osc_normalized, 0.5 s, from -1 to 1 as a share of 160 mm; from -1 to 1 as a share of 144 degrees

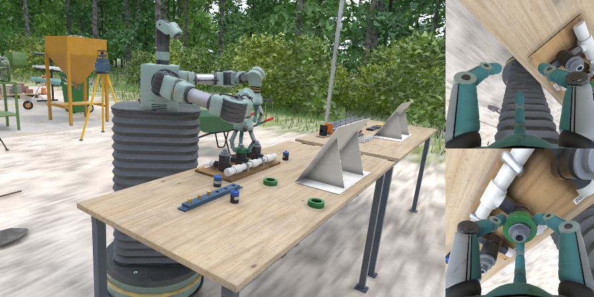R 405 -198 92, 0 0 -100, -82 57 0, 53, tips 0 -34 146, 30 17 146, -29 18 146. L 501 54 184, 0 0 -100, 54 -84 0, 70, tips 0 43 146, 37 -21 146, -37 -21 146. Base. Camera 101 -1774 484, 13 96 -24, 99 -12 6

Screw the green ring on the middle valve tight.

[0.000, -0.008, -0.002, 0.000, 0.000, -0.221, 0.20, 0.000, -0.099, 0.027, 0.129, 0.060, 0.044, -0.122, 0.074, 0.042, 0.000, 0.000, 0.000, 0.000, 0.000, 0.000, 0.02, 0.000, 0.000, 0.000, 0.000, 0.000, 0.000, 0.000, 0.000, 0.000, 0.000, 0.000, 0.000]
